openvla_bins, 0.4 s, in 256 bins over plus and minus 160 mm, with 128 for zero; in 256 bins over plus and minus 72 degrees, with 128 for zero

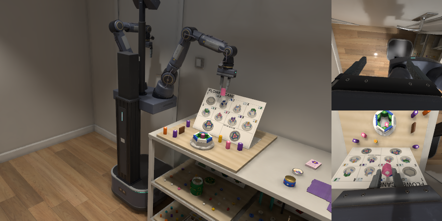R 368 -145 1619, -9 94 33, -80 -27 54, 29. L -175 -493 2293, -4 93 36, 74 27 -62, 110. Base. Camera 776, 4 -93 -36

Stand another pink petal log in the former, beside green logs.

87 192 91 127 130 127 57 128 128 128 128 128 128 255 128 128 128
